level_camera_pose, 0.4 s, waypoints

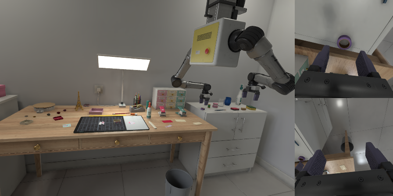R 880 207 1216, 0 100 0, 26 0 -97, 94. L 619 350 1509, -1 100 1, 33 1 -94, 64. Base. Camera 1221, 2 22 98, 100 -7 0
R720552554500600500526500403094 L655588627499600501533501406064 B500500500

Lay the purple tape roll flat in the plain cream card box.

L655599627
